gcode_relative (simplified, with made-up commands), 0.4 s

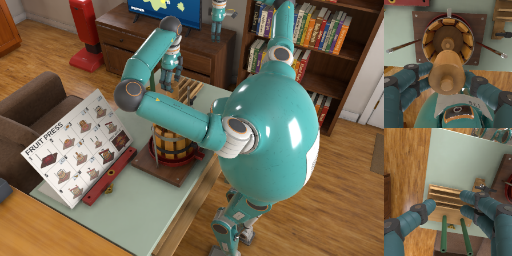R 359 -361 366, 0 1 -100, -26 96 1, 32, tips 0 -25 146, 12 24 146, -12 25 147. L 347 60 376, 1 2 -100, 0 -100 -2, 38, tips 0 28 145, 12 -27 147, -12 -27 146. Base. Camera -183 878 1129, 33 -62 -71, -88 -48 0

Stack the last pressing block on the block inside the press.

T2 G91 G1 X2.0 Y3.2 Z-71.4 A0.0 B0.0 C0.0 S23.4
